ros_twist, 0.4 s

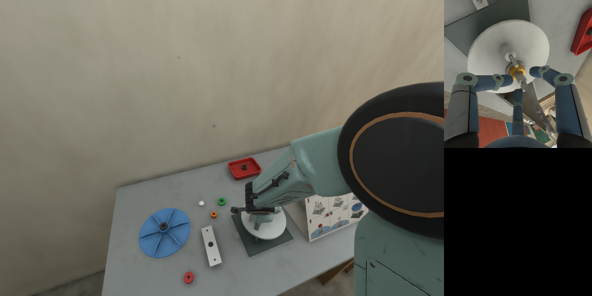R 409 0 124, 36 -29 -89, 71 -53 46, 38, tips 0 -18 133, 27 15 147, -28 16 147. Base. Camera 59 200 721, 79 -9 -61, -12 -99 0

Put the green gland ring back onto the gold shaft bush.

twist: {linear: {x: -0.001, y: 0.000, z: 0.172}, angular: {x: 0.00, y: 0.00, z: 0.00}}
gripper: {position: 0.038}
thumb: {thumb_x: 0.000, thumb_y: 0.000, thumb_z: 0.000}
index: {index_x: 0.000, index_y: 0.000, index_z: 0.000}
middle: {middle_x: 0.000, middle_y: 0.000, middle_z: 0.000}
cmd_vel: {linear: {x: 0.000, y: 0.000}, angular: {z: 0.000}}
